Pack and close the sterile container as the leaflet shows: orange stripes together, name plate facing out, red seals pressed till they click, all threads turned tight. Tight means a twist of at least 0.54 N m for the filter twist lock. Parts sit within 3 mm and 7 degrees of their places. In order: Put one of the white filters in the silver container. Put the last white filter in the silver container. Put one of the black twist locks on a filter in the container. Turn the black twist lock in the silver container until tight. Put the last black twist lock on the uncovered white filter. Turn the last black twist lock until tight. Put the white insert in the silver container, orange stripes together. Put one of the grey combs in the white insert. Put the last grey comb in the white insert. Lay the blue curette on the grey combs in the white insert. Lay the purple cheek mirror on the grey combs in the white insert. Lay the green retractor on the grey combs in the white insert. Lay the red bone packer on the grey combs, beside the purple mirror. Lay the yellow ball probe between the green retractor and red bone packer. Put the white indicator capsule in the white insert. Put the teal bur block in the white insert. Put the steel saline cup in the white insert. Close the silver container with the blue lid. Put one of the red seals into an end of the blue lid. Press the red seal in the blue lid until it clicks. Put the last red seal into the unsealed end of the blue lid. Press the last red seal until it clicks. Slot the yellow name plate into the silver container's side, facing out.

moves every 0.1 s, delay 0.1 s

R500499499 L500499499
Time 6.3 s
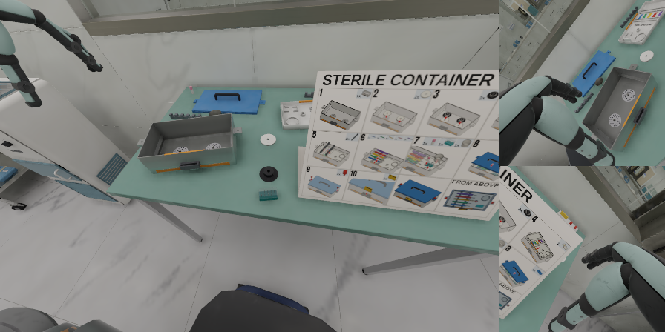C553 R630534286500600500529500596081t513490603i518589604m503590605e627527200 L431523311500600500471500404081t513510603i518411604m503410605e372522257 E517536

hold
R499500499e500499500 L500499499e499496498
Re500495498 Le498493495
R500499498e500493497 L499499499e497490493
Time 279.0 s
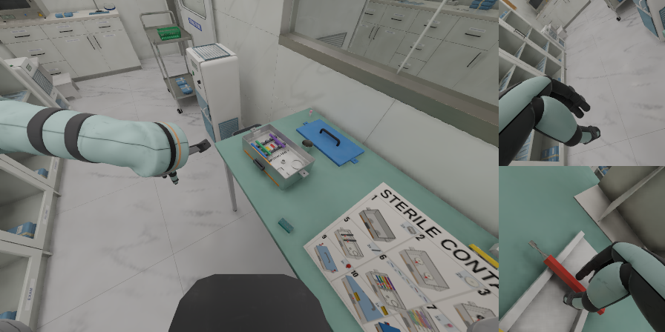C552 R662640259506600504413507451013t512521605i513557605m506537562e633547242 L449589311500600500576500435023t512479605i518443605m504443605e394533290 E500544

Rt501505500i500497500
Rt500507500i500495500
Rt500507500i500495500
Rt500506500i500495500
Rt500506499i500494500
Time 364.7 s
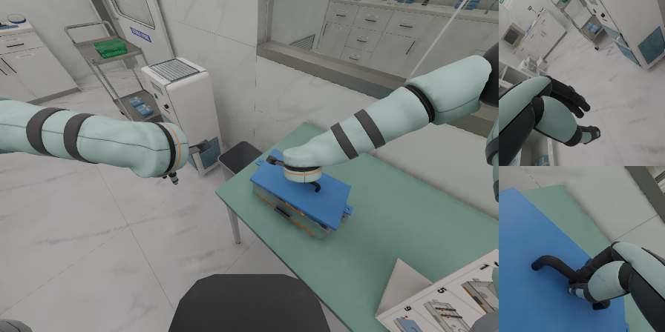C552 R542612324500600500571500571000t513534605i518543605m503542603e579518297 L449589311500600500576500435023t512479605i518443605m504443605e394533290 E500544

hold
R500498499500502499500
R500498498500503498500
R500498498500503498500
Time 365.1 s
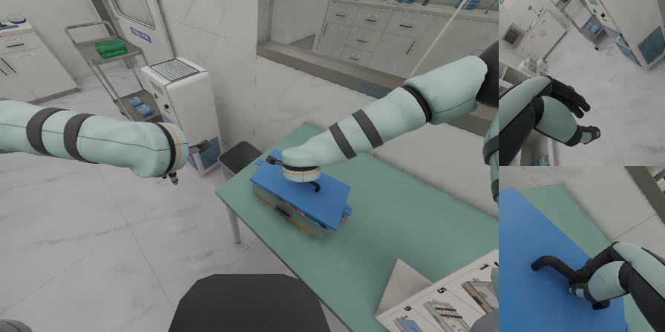C552 R542612324501600500572499569000t513534605i518543605m503542603e579518298 L449589311500600500576500435023t512479605i518443605m504443605e394533290 E500544

R500498499500503498500
R500498499500503498500
R501498499499504498500
R500498499499504498500
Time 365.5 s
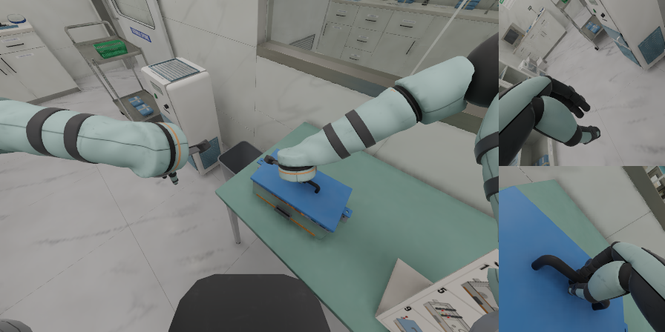C552 R543612324504600499575497566000t513534605i518542605m503542603e576519298 L449589311500600500576500435023t512479605i518443605m504443605e394533290 E500544

R500499498500503498500m501498498
hold
R500497499
hold
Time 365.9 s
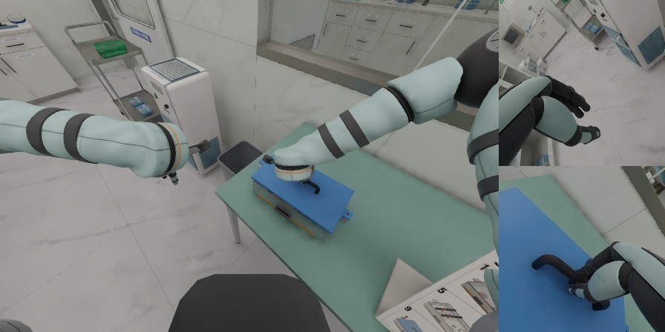C552 R543613324507600499578496563000t513534605i518543605m504541603e574519299 L449589311500600500576500435023t512479605i518443605m504443605e394533290 E500544

hold
hold
hold
hold
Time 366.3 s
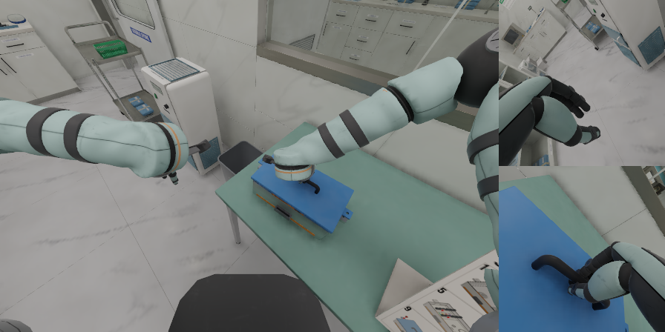C552 R543613324506600499577496563000t513534605i518543605m504542603e574519299 L449589311500600500576500435023t512479605i518443605m504443605e394533290 E500544

R501499499
R501500499
R500501499
R500501498
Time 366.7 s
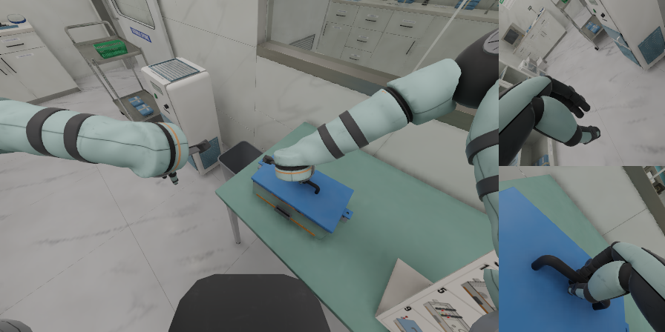C552 R543614324506600499577496563000t513534605i518542605m504542603e574520299 L449589311500600500576500435023t512479605i518443605m504443605e394533290 E500544

R500500498
R500500498
R500501499
R501501499
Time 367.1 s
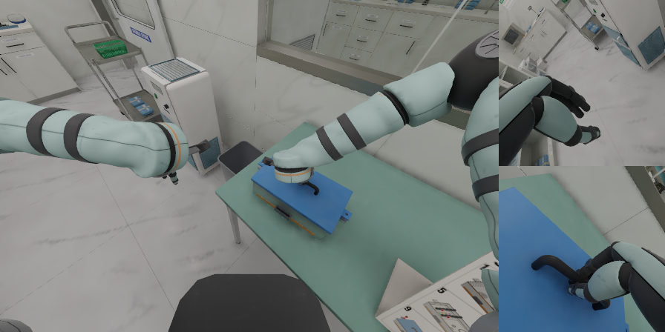C552 R543615324507600499577496563000t513534605i518542605m504542603e574521300 L449589311500600500576500435023t512479605i518443605m504443605e394533290 E500544

R501500499
R500501499t503509497i499494498
R500501499t501503499i500498499m500499500
R500500499t500499500i500500499m500501500
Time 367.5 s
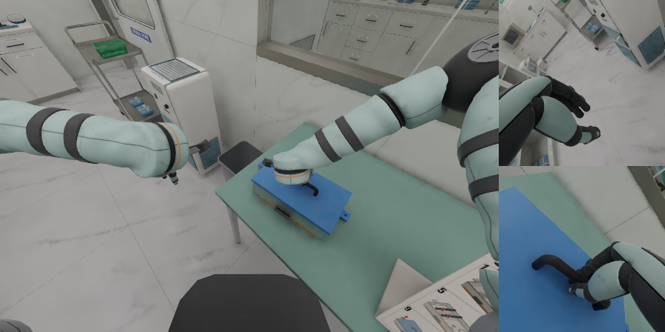C552 R543617324506600499577496563000t513534605i518543606m504541602e573522300 L449589311500600500576500435023t512479605i518443605m504443605e394533290 E500544

R500501499t500498500i500501499m500502500
Rt500498500i500502500m500503500
R501501499t500497500i500504501m500504501
R501503499t500493500i500509501m500509502
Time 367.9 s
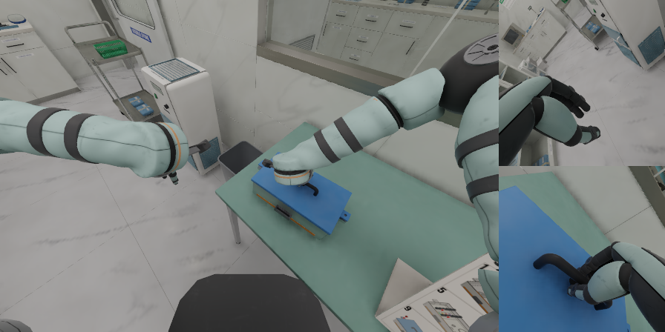C552 R543617324506600499577496563000t513532605i518545605m504544603e573523301 L449589311500600500576500435023t512479605i518443605m504443605e394533290 E500544

R501503499i500508500
R501504498t500493500
R501506499t500492501i500505500m499503501
R501507499t500491502
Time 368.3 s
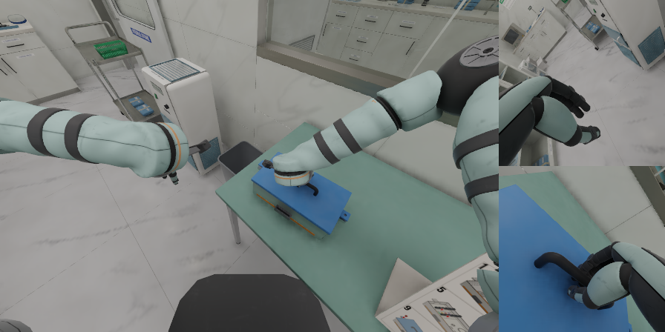C552 R543618324506600499577496563008t513531603i518551605m504552605e573523301 L449589311500600500576500435023t512479605i518443605m504443605e394533290 E500544

R501509499t500491502i499505501
R501510499t500489502
R502512499t501488503
R502513499t501495502i500502501m500499500
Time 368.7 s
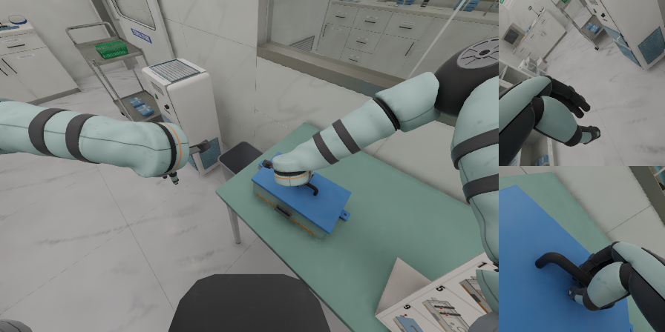C552 R543619325506600500577495563009t512531602i517551604m503553605e573524302 L449589312500600500576500435023t512479605i518443605m504443605e395533291 E500544

R502514498t501501501i500499500m501498500
Rt502506499i500496499m501497499
hold
hold
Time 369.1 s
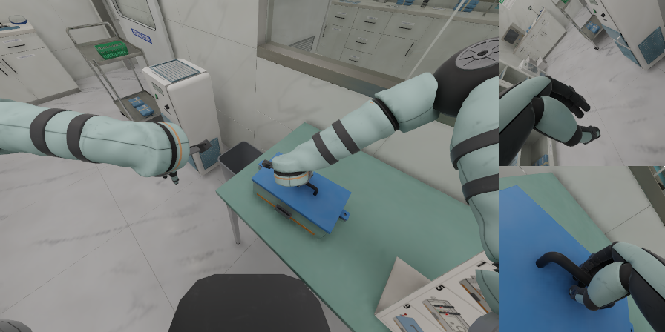C551 R543619326506600500578495563005t512533602i517552604m504550604e573524303 L449589312500600500576500435023t512479605i518443605m504443605e395534292 E500544

hold
hold
R501509498498498501500
R501506498498497502500
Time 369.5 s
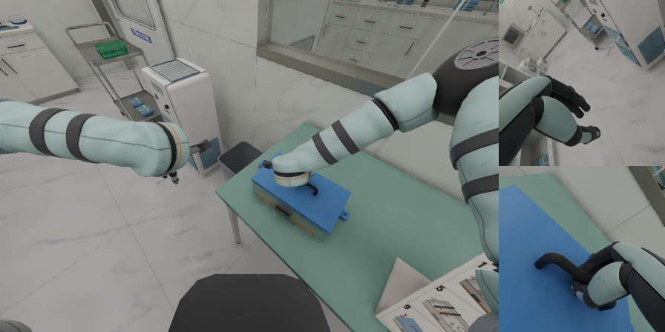C552 R543619325507600501577494563000t513537601i517550603m504549603e573524302 L449589312500600500576500435023t512479605i518443605m504443605e394533291 E500544

R501504498498497503500t500498501i500498501
R501501497499496503500t500497501i500499501
R501498497499496502500t500496502i500500501m500501501
R500496498499497502500t500496502i500501501m500502501
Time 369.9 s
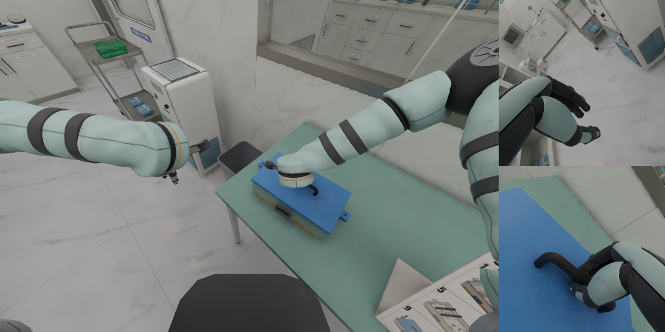C552 R543618324503600500574497567002t513534602i517549604m504549604e575523300 L449589311500600500576500435023t512479605i518443605m504443605e394533290 E500544

R500493498499497502500t500492503i501504502m499504502
R501492498500497502500t500493502
hold
Ri500501500
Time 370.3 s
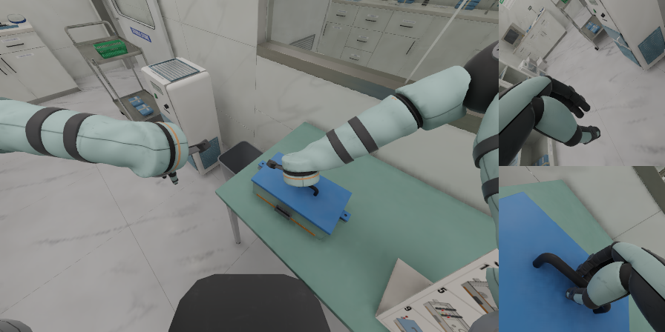C552 R543616324500600500571500570013t513527605i518553606m503553606e578521299 L449588311500600500576500435023t512479605i518443605m504443605e394533290 E500544

hold
R500499499500501500500t500506500i500495500m500495500
R500499499500503500500i500494500m500494500
R500499499500505500500t500506500i500494500m500494500
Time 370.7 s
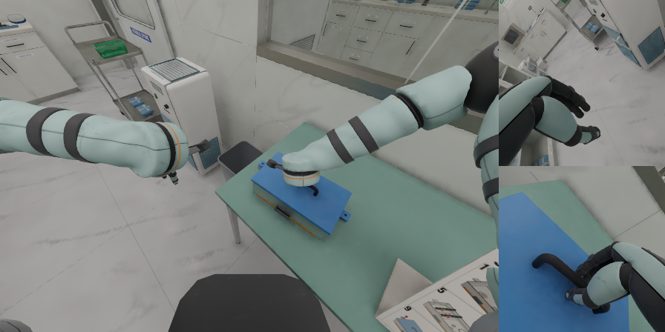C552 R543616324500600500572500569010t513528605i518551606m503551606e579521299 L449589311500600500576500435023t512479605i518443605m504443605e394533290 E500544

Rt500506500i500493500m500494500
Rt500506499i500494499m500494499
Rt500504499i500497499m501499499
R501498499t501507496i499496497m501499498
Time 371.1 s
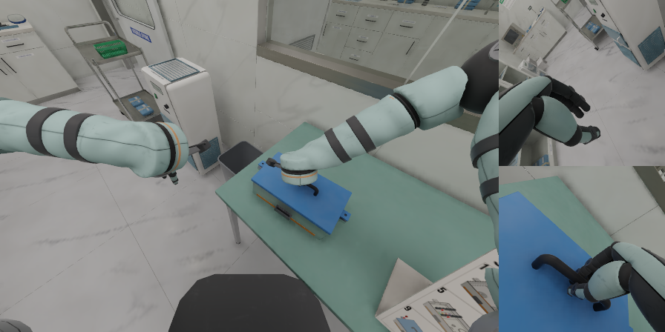C552 R543616324500600500575500566000t513533605i518545606m503544605e578521299 L449589311500600500576500435023t512479605i518443605m504443605e394533290 E500544

R501495499t501511495i499493496m500498498
R501493499t501512495
R500491499 L500498498
R500490499i499495498
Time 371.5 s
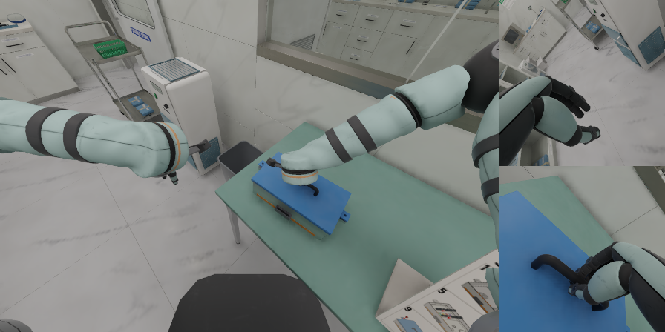C552 R543616324500600500575500566000t513534604i518544604m503544604e578521299 L449589311500600500576500435023t512479605i518443605m504443605e394533289 E500544

R500491499t502510497m501497499
R500491499t502509497i499494498
hold
hold
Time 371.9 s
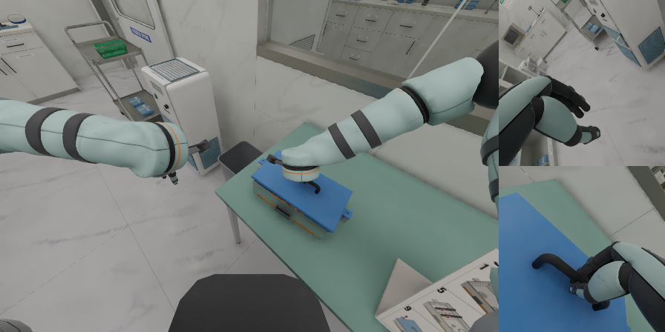C552 R543613324500600500575500566000t512535604i517545605m504543605e579519298 L449588311500600500576500435023t512479605i518443605m504443605e394533290 E500544

hold
hold
R500499498501500500500
R500500498502499499500
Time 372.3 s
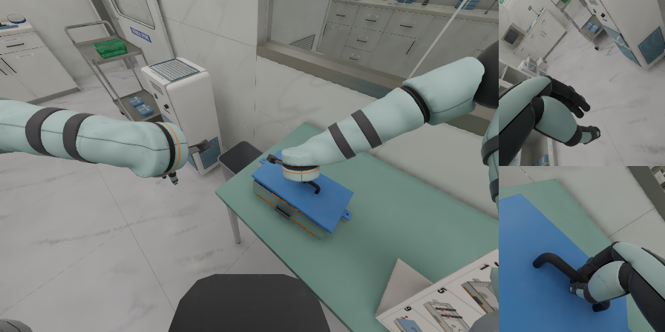C552 R543613324500600500575500566000t513535604i517545605m504543605e579519298 L449589311500600500576500435023t512479605i518443605m504443605e394533290 E500544

R499500498503498499500
R499500498503498499500
R499501498502499499500
R499500498502499499500
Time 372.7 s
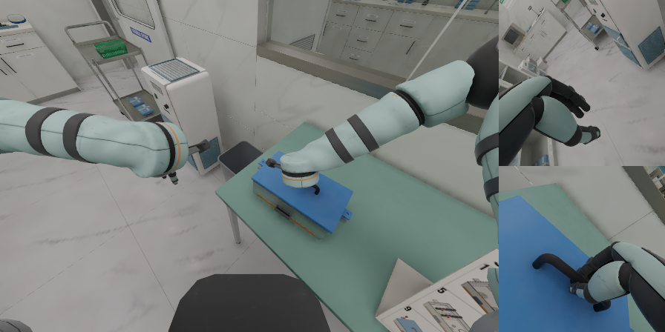C552 R543614324502600504573496568000t513535604i517545605m504543605e577519298 L449589311500600500576500435023t512479605i518443605m504443605e394533290 E500544

R500499498
hold
hold
hold
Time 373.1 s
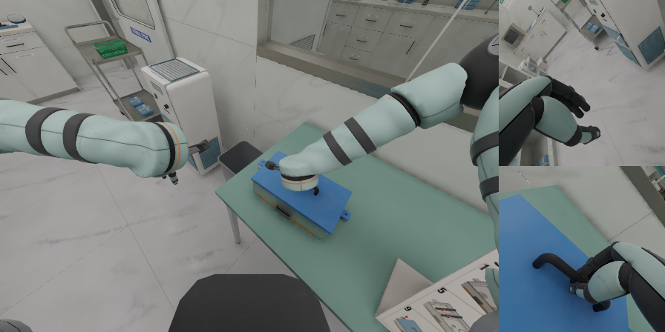C552 R543615323502600505573495568000t513535604i517545605m504543605e576520299 L449589311500600500576500435023t512479605i518443605m504443605e394533290 E500544

R500498499500500499500
R500498500499500498500
R500499500t501509497i500493497m500497498
R500500499500500499500
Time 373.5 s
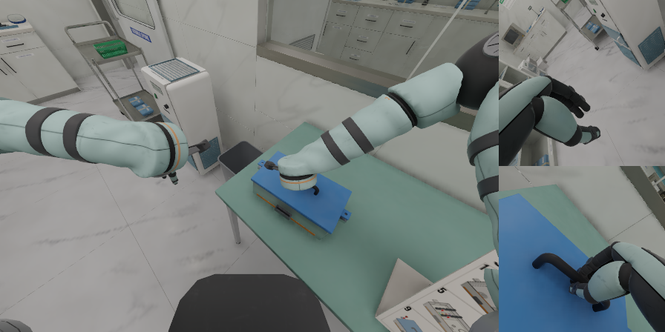C552 R543615324504600504573494568000t513535604i517545605m504543605e575520299 L449589311500600500576500435023t512479605i518443605m504443605e394533290 E500544

R500500498
R500500498
R500500499
R500500499
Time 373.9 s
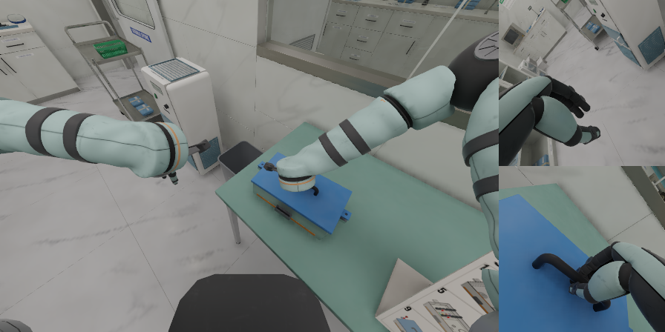C552 R543616324505600504573494568000t513535604i518544605m504543604e574521300 L449589311500600500576500435023t512479605i518443605m504443605e394533290 E500544

R500500499
R501501499
Rm500499500
Rt501509496i500495498
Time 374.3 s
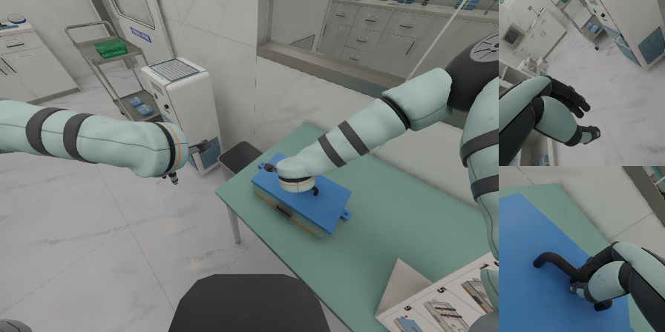C552 R543617324505600504573494569000t512536604i518544604m504542604e574522300 L449589311500600500576500435023t512479605i518443605m504443605e394533290 E500544

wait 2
R500498499
R499498498
hold
R499498498
hold
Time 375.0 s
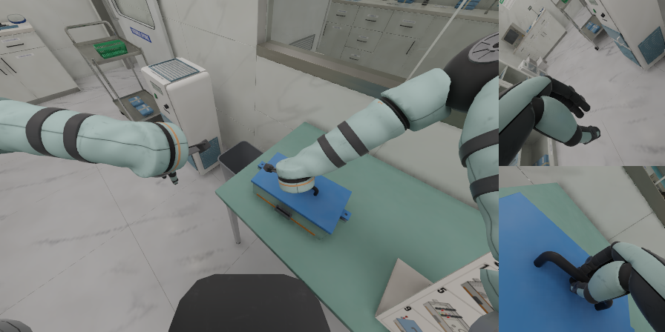C552 R542617323505600504573494568000t513537603i518544605m504543604e574522300 L449589311500600500576500435023t512479605i518443605m504443605e394533290 E500544

R500500498t501506498i499496499
R500501499t500502500i500498500m500499500
R501500500t500499500i500500499m500501500
R501501500t500498500i500501499
R501503500t500498500i500502500m500502500
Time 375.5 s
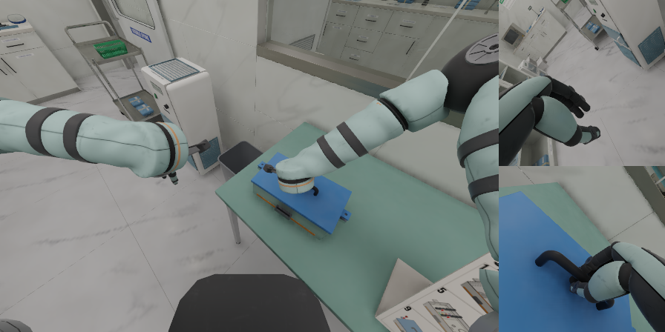C552 R542618323505600504573494569000t512536603i519545605m504543605e574522300 L449589311500600500576500435023t512479605i518443605m504443605e394533290 E500544

R501504499t500492501i500507501m500509501
R501505499t500490501
R501506500t500487501i500506500m500507500
R502507500t500487502i499506501m500505501
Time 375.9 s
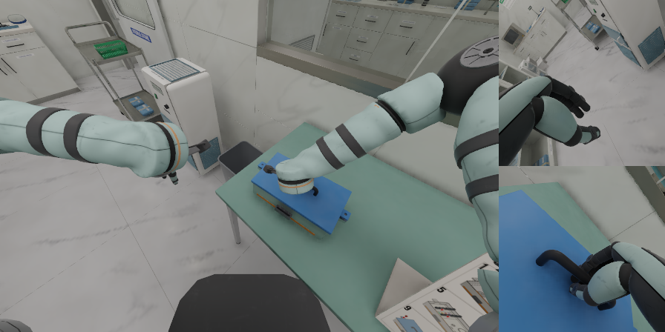C552 R543619324505600505573493568002t513534603i518548605m504549604e574523301 L449589311500600500576500435023t512479605i518443605m504443605e394533290 E500544

R502508499t501487502i499506501m499505501
R501508499t501487503
Rt501486503i500504501
Rt501494502i500501500m500500501
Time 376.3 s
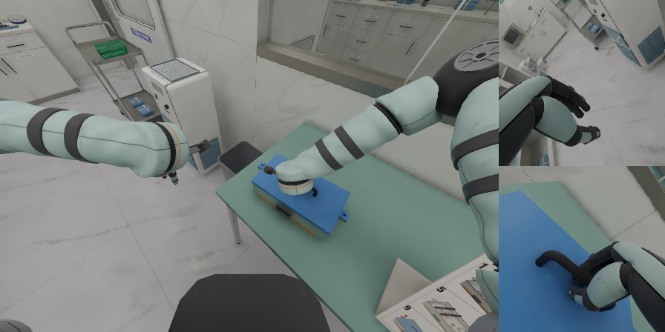C552 R543620325505600505573493568010t512530602i517552605m503553605e574524302 L449589311500600500576500435023t512479605i518443605m504443605e394533290 E500544

Rt501501501i500497500m500498500
Rt501506499i500494498m501496499
hold
Ri500495498
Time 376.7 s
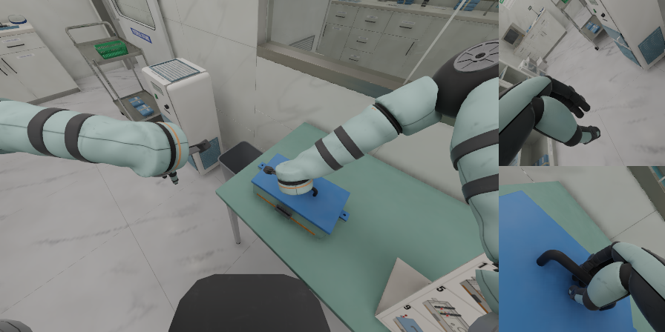C552 R543620325504600505573494569005t513533602i517549604m504551604e574525302 L449589311500600500576500435023t512479605i518443605m504443605e395533291 E500544

R502505500i500498500m500499500
R502500499t500496502i500502501m500502501
R501495499t500488503i500509502m500507502
R501494499t499483503i500513502m500511501
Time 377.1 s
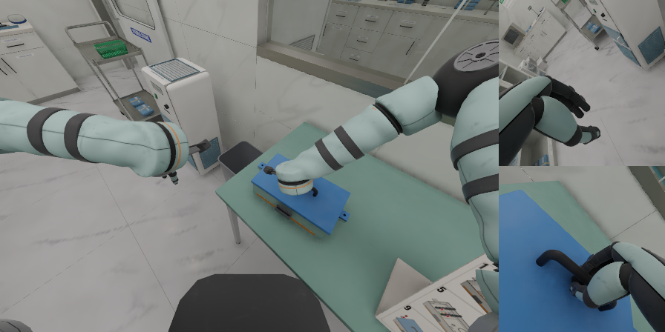C552 R543620324505600504573494568002t513535602i517548603m504551604e573524301 L449589311500600500576500435023t512479605i518443605m504443605e394533290 E500544

R500495498t499486502i500511501m500509501
R500495498i500506501
R500494498
R500491498
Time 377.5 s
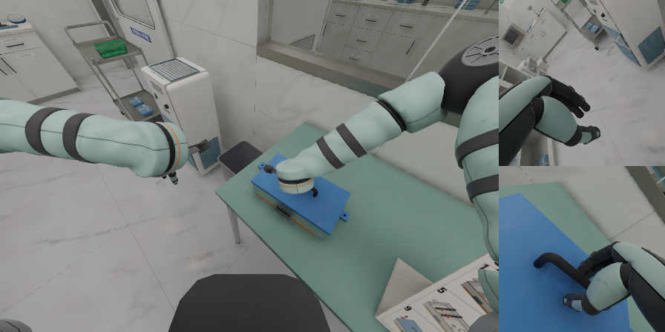C552 R543618324505600504573494569029t512519604i518560605m504561605e574523301 L449588311500600500576500435023t512479605i518443605m504443605e394533290 E500544

R500488499
R500485499
R500485498
R500490498
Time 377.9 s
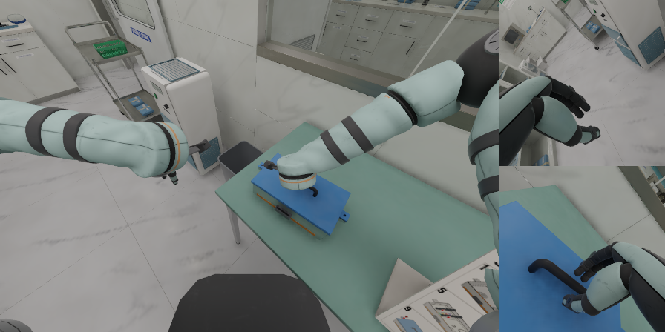C552 R542613323505600504573494569030t512518604i518561606m504561605e574519299 L449589311500600500576500435023t512479605i518443605m504443605e394533290 E500544

hold
hold
hold
hold
R501494499
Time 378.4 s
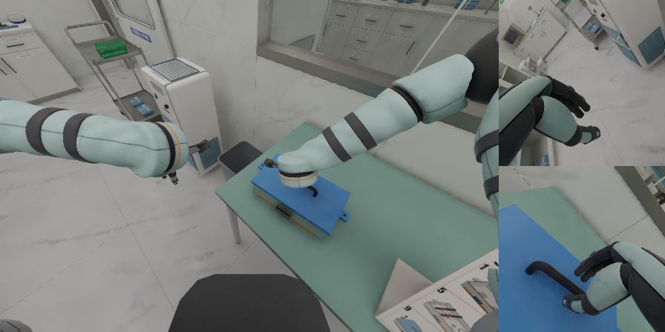C552 R542612323505600504573494569030t512518604i518561606m504561605e575518299 L449589311500600500576500435023t512479605i518443605m504443605e394533290 E500544

R501489499
R500492499
hold
hold
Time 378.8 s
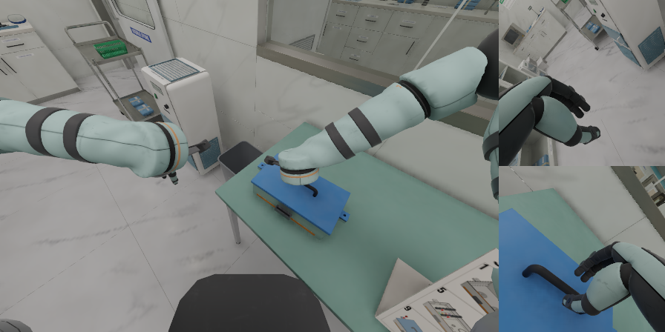C552 R542609324505600504573494568030t512518604i518561606m504561605e575516298 L449589311500600500576500435023t512479605i518443605m504443605e394533290 E500544

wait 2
Rt500499500i500501500m500499500
Rt500493501i499508501m500493497
Rt500483502i497518501m500482483
Rt500476500i496523499m501477467
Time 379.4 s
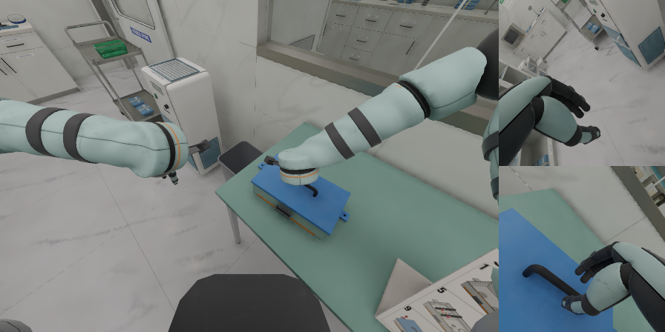C552 R542609324505600504573494568034t512514605i517566606m504556603e575516298 L449589311500600500576500435023t512479605i518443605m504443605e394533290 E500544

Rt501479497i497519497m502485464
hold
Rm500499492
Ri499502499m500500497
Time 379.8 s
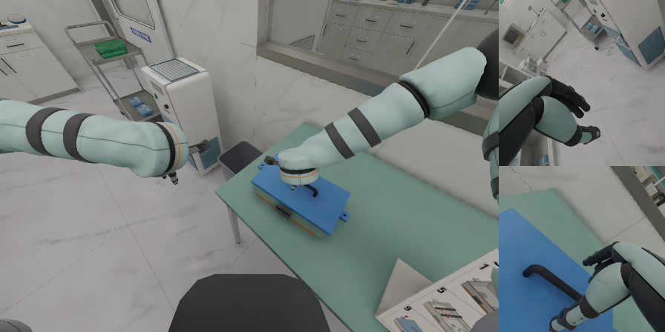C552 R542609324505600504573494568058t513491603i514587605m505537565e575516298 L449589311500600500576500435023t512479605i518443605m504443605e394533290 E500544

Rt500499500m500500498
hold
hold
R501487499t500511501i500494500
R501475499500500501500t500516501i500489500
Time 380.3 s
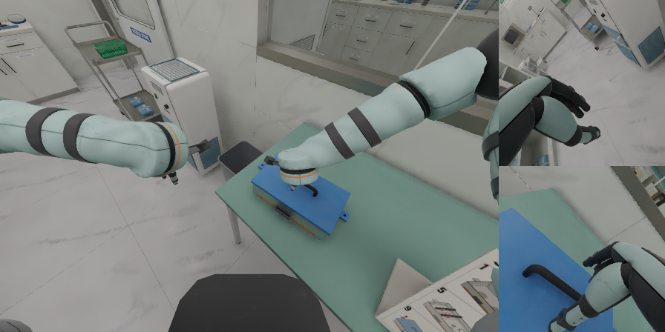C552 R542609324505600504573494568059t513489603i513586605m505537563e575516298 L449589311500600500576500435023t512479605i518443605m504443605e394533290 E500544

R500463499499500502500t500514500i500488500
R500454499t500512500i500489500
R501448499498500501500t500513500i500487500
R501447499498500501500t500514500i500487500
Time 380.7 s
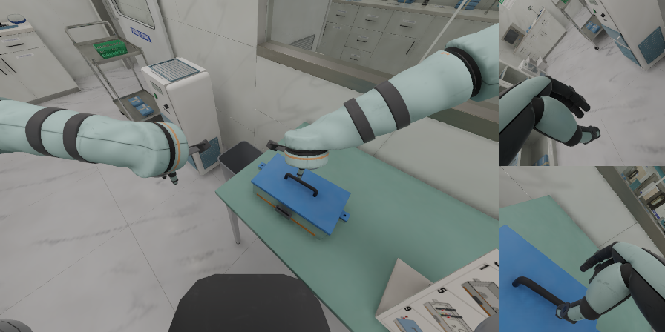C552 R542594323503600503573496569036t513506604i513573605m505536563e580506291 L449589311500600500576500435023t512479605i518443605m504443605e394533290 E500544

R501449500499500501500t500511500i500489500
R500454500499500501500i500495500
R500464499499500501500t500502500i500496500
R500475499499500501500t500499500i500498500
